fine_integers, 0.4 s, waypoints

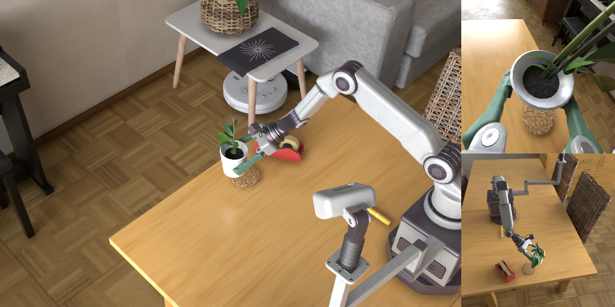R 549 192 123, 43 68 -59, 84 -54 0, 77. Camera -280 1034 1375, 49 -49 -72, -70 -72 1
54898,19242,12275,-21693,-11856,-10947,7657

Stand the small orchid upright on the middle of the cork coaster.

54821,14436,9056,-22021,-11379,-11159,6400
